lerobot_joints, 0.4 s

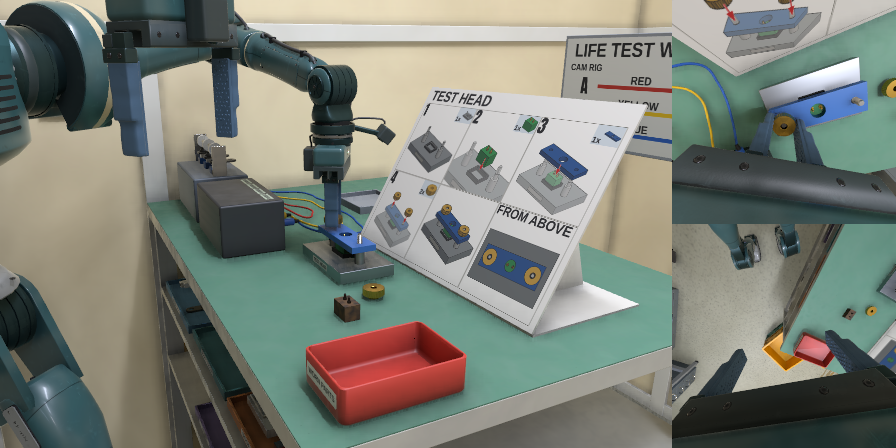R joints 104 6 -78 83 -77 105 -99, 414 42 1109, 0 0 -100, 0 100 0, 110. L joints -7 100 -5 112 95 -75 -138, 352 447 919, 0 0 -100, 35 -94 0, 28. Torso joints 380. Base. Camera 776 -363 1178, -44 85 -29, 89 46 -1
{"right_j1.pos": 104.5, "right_j2.pos": 5.7, "right_j3.pos": -78.0, "right_j4.pos": 83.5, "right_j5.pos": -76.9, "right_j6.pos": 104.6, "right_j7.pos": -99.0, "right_grip.pos": 100, "left_j1.pos": -6.9, "left_j2.pos": 99.7, "left_j3.pos": -5.3, "left_j4.pos": 112.0, "left_j5.pos": 94.6, "left_j6.pos": -75.2, "left_j7.pos": -137.9, "left_grip.pos": 26, "t1.pos": 380.1, "forward.pos": 0.0, "left.pos": 0.0, "turn_left.pos": 0.0}

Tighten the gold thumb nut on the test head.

{"right_j1.pos": 104.5, "right_j2.pos": 5.8, "right_j3.pos": -78.0, "right_j4.pos": 83.5, "right_j5.pos": -76.8, "right_j6.pos": 104.6, "right_j7.pos": -99.0, "right_grip.pos": 100, "left_j1.pos": -7.4, "left_j2.pos": 101.0, "left_j3.pos": -5.8, "left_j4.pos": 112.1, "left_j5.pos": 95.5, "left_j6.pos": -73.8, "left_j7.pos": -100.8, "left_grip.pos": 39, "t1.pos": 379.8, "forward.pos": 0.1, "left.pos": 0.0, "turn_left.pos": 0.0}
